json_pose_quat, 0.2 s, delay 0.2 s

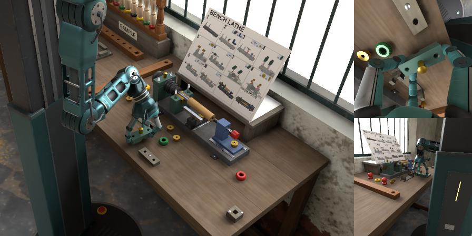R 139 225 38, 0 0 -100, -99 -17 0, 68, tips 0 -27 152, 63 36 153, -23 13 152. Base. Camera 812 -753 1093, -37 68 -64, 84 53 7
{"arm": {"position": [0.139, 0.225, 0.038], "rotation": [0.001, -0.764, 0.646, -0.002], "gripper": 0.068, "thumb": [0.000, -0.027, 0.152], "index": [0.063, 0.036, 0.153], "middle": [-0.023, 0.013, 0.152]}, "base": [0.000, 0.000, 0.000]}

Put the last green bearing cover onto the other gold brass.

{"arm": {"position": [0.140, 0.268, 0.114], "rotation": [0.002, -0.769, 0.639, -0.002], "gripper": 0.053, "thumb": [0.000, -0.009, 0.145], "index": [0.038, 0.022, 0.155], "middle": [-0.002, -0.001, 0.141]}}
